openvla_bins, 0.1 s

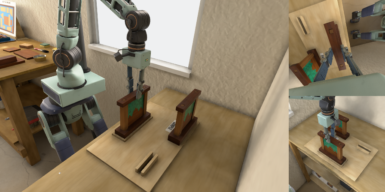R -41 -16 761, -6 86 50, -82 -33 47, 31. Camera 565, 5 -86 -51

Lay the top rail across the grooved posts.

128 128 128 128 128 128 96
